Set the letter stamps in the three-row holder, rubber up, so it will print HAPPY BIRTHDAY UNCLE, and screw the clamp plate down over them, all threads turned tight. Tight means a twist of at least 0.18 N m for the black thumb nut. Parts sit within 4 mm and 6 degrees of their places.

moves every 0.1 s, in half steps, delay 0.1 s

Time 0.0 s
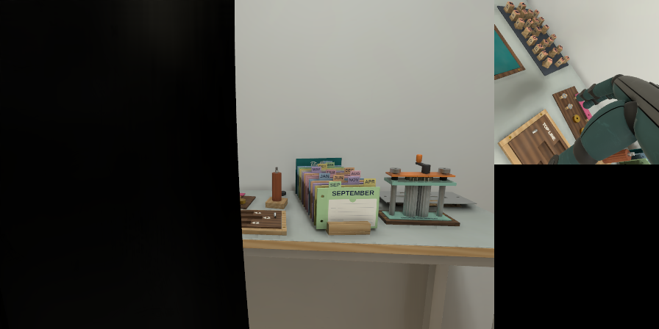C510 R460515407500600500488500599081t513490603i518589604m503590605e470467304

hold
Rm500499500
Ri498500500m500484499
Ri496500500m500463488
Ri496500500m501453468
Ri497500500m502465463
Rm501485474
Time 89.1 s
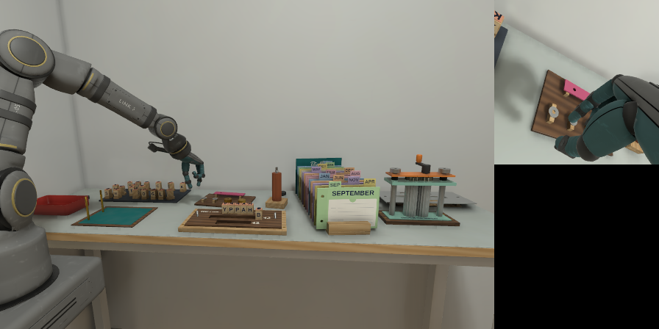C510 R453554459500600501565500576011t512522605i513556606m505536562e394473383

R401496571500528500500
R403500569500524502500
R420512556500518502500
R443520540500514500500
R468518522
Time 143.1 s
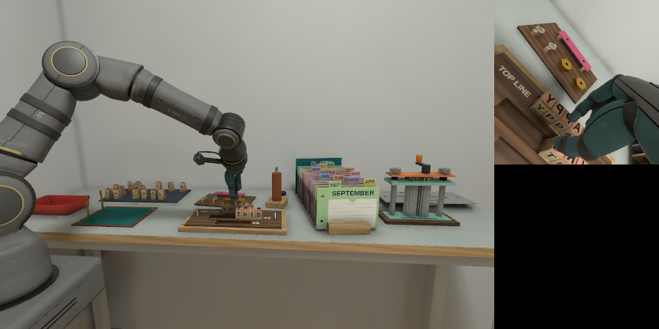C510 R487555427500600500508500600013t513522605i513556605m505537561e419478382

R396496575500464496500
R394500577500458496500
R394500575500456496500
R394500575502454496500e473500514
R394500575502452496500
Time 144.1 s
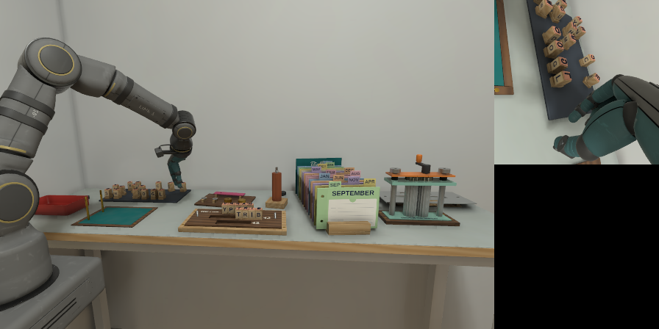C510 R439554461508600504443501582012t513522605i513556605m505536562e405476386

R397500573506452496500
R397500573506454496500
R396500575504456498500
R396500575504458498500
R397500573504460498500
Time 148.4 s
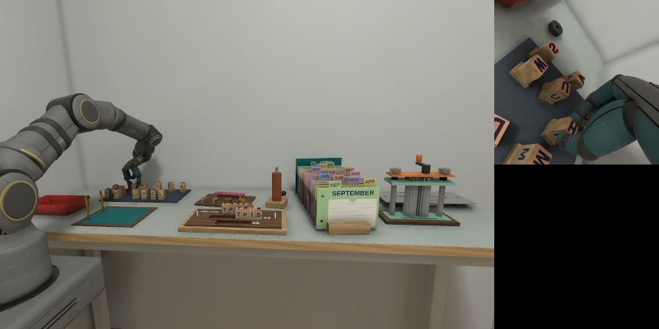C510 R390564497505598517404500526006t513526604i513552605m505536559e398498411

Rm500500497
R500494500
R500472500
R506450496t501507498m500501498
R527440480500508500500
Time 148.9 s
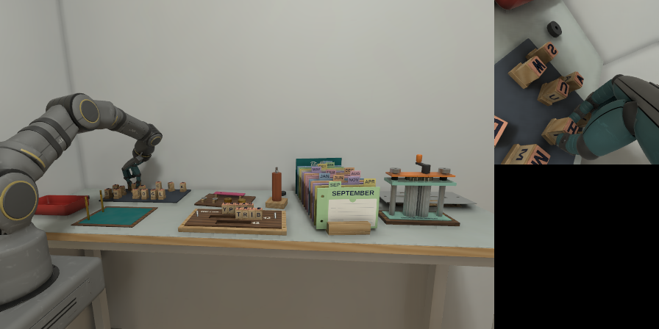C510 R390562497505598517404500526006t513525604i513552605m505537555e398498411

R555446460500516500500
R578466441500524500500
R589484430498528502500
R595496427498534502500
R595498427498536500500
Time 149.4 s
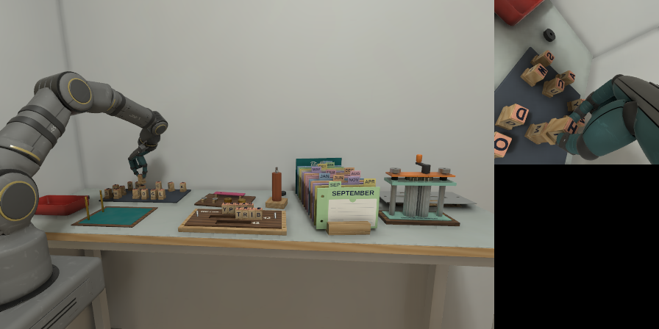C510 R402552487507598516408500539007t513526604i513552605m505538554e400486401

R595500427500540500500
R595500427500542500500e504464448
R595500427498544500500
R593500428498544500500
R595500429498546500500
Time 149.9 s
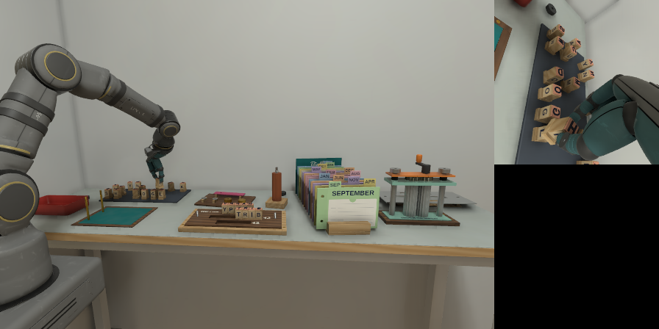C510 R424552470511598514425499566006t513526604i513552605m505538554e402476388

R595500429498546498500
R595500429498546498500
R595500429500546500500
R595498429500546500500
R595498429500546500500
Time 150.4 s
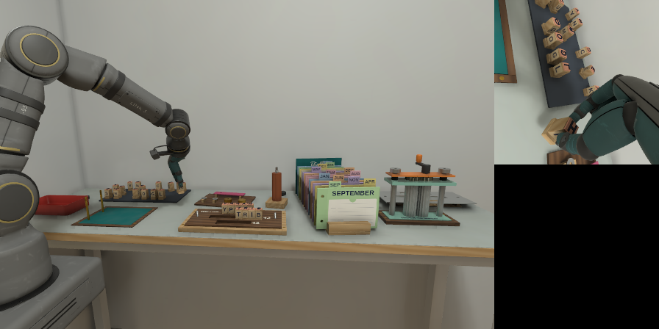C510 R447553453515599508454500589006t513526604i513552605m505538554e404472378

R595500429498544500500
R595500429498542500500
R595500429498540498500
R595500429502538498500
R595504429510534499500
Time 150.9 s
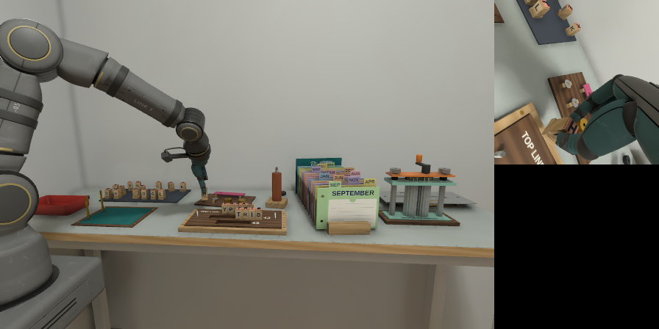C510 R469552436517599502488500599006t513526604i513552605m505538554e407471374

R589512430518530499500
R562534450524522500500
R534548472526516498500
R513540489518508497500
hold
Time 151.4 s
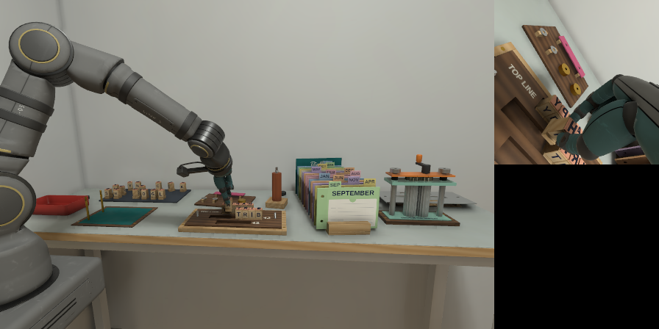C510 R486557424518598512509486599006t513526604i513552605m505538554e414473375

R500504500502502498500
hold
R498500502500500500500
R500500502
R504502502498502500500
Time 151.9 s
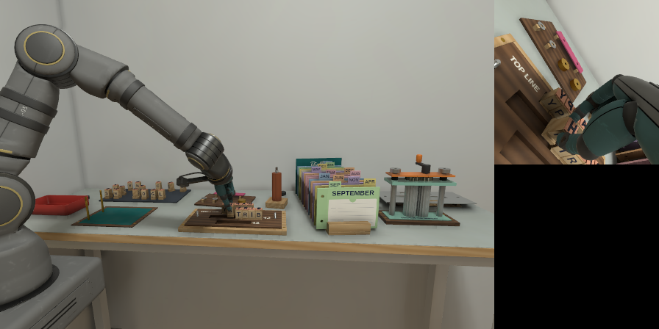C510 R486560423519597516511482598006t513526604i513552605m505538554e415474375

R508504501496504500500
R508506501
R506506498
R504506498496500500500
R502504498492500501500
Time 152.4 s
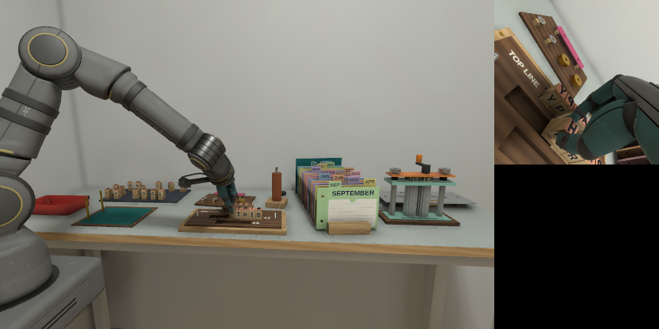C510 R488561423520597514513484598006t513526604i513552605m505538554e416475376

R502504502484500501500e493504516
R502506506478500502500
R501508510476500502500
R501510510480500503500
R501506508488500501500
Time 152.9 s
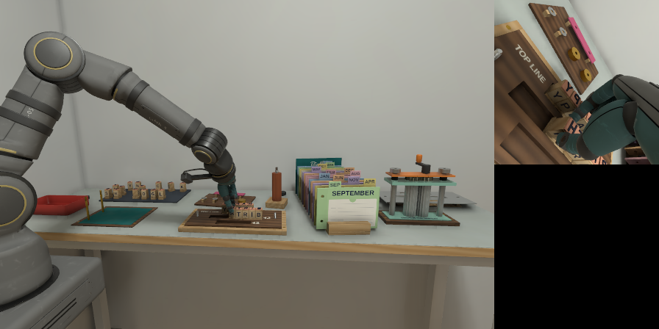C510 R488563423518598500513498599006t513526604i513552605m505538554e415476379

hold
R500500502498500500500
R500500500
hold
hold
hold
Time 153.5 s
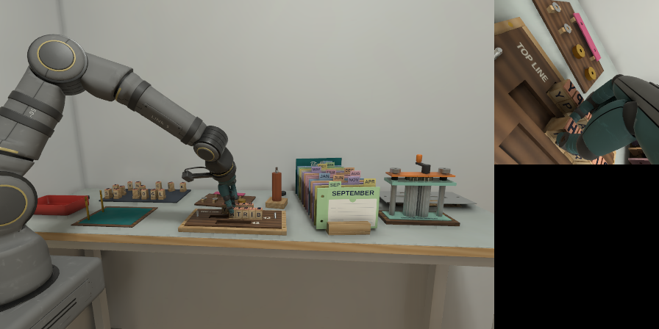C510 R488563424518598496513502599006t514526604i513552605m505538554e415476381

hold
R500502502
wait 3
R500500500t500503499i500497499
Rt500501500i500500501
Rt500499500i500501500
Rt500498500i500501500
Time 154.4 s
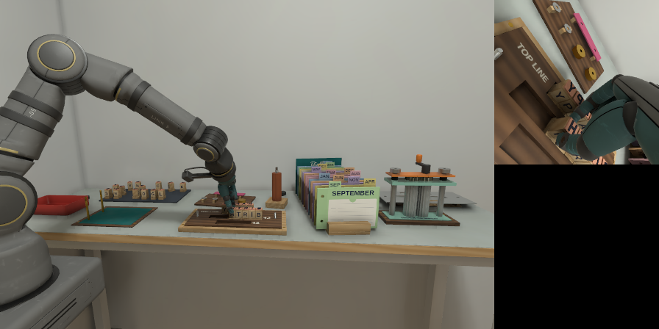C510 R488563424518598496513502599008t513525604i513554605m505538554e415476381

Rt500498500i500502499
hold
Rt500498500i500501500m500500501
Rm500499504
R500500500
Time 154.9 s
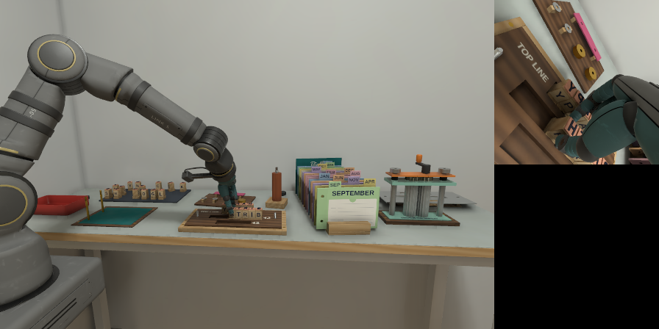C510 R488563424518598496513502599011t513523604i513556605m505537554e415476381

Rt500499500i500501500m500501503
Rm500501503
R500498500i500501500
R498484502t500499500
R494460504500498500500i500501500m500500502
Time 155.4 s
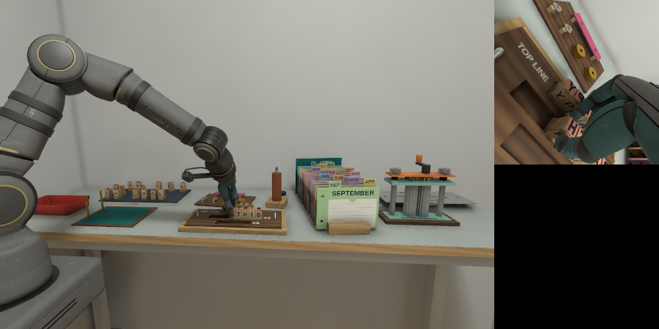C510 R488563424518598496513502599013t513522604i513557605m505537559e415476381

R473448516500490502500
R443452534500478502500
R418470552500466504500m500500501
R403486561500456506500
R401496563500450506500
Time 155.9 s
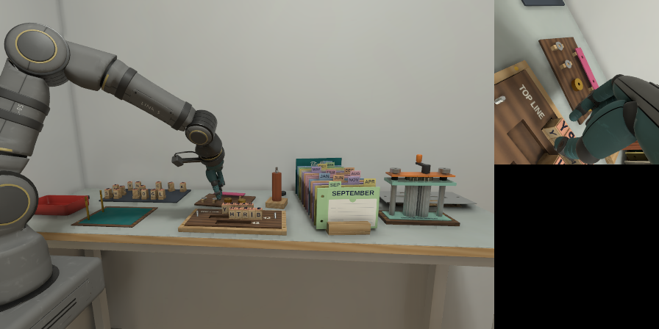C510 R477554431517599499497502600014t513521604i513558605m505537561e409473377

R399500563500444506500m500499501
R399500563499440508500
R399500563499438508500
R401500563497434508500
R401500563497432508500
